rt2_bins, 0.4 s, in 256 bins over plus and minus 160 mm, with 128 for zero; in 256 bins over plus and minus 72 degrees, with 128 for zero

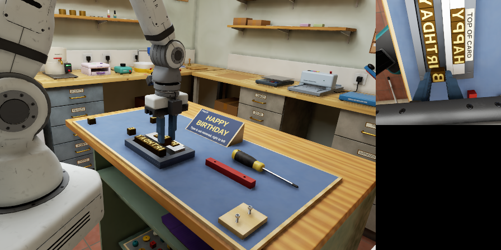R 375 -162 82, 1 0 -100, 86 -51 1, 25. Base. Camera -251 -420 360, 90 28 -33, 32 -95 5

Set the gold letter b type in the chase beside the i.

0 120 124 123 129 127 129 211 128 128 128
